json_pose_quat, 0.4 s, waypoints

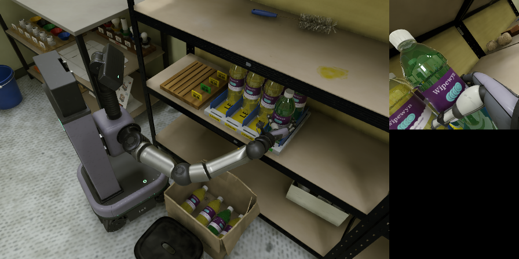R 584 -499 713, 72 70 0, 70 -72 -1, 81, tips 13 -10 103, 17 87 105, 3 89 105, -10 89 102. Base. Camera -167 -947 1521, 39 55 -74, 82 -58 0
{"arm": {"position": [0.584, -0.499, 0.713], "rotation": [0.269, -0.655, -0.263, -0.655], "gripper": 0.081, "thumb": [0.013, -0.010, 0.103], "index": [0.017, 0.087, 0.105], "middle": [0.003, 0.089, 0.105], "ring": [-0.010, 0.089, 0.102]}, "base": [0.000, 0.000, 0.000]}

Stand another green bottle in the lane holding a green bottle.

{"arm": {"position": [0.584, -0.497, 0.714], "rotation": [0.281, -0.650, -0.274, -0.651], "gripper": 0.059, "thumb": [0.013, 0.009, 0.105], "index": [0.017, 0.071, 0.106], "middle": [0.003, 0.079, 0.105], "ring": [-0.010, 0.076, 0.102]}}
